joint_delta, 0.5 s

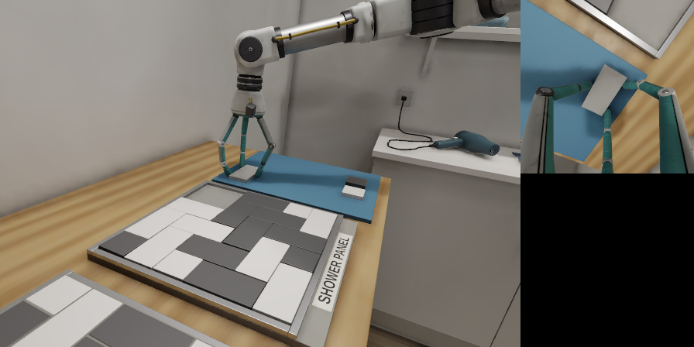R joints 84 48 -103 68 92 -73 24, 659 -445 22, 0 0 -100, 100 -5 0, 66, tips 0 -39 200, 34 20 199, -34 20 200. Torso joints 466. Base. Camera 373 253 303, 30 -88 -36, -93 -35 8

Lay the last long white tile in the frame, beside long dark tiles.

R528493481519518480521481t500508499i494494499m506494499 T498 B500500500
